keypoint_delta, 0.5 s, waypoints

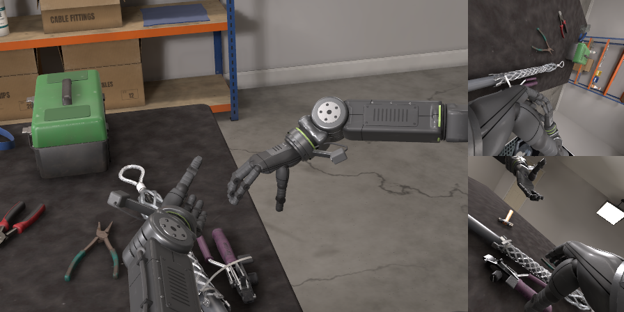R 18 676 1195, -32 93 -19, -88 -37 -29, 79, tips 12 -6 104, 17 86 105, 3 85 106, -10 84 103, -23 84 88. L -83 525 998, 37 -38 85, 24 -84 -48, 81, tips 12 10 103, 18 -89 104, 4 -89 105, -10 -90 102, -23 -88 86. Camera 802, -2 44 90, 100 4 0

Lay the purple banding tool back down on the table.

R516467504506502500498499497t500496499i500503500m500504499r500507499l500504498 L500500500t500500500i500500500m500500500r500501500l500500500
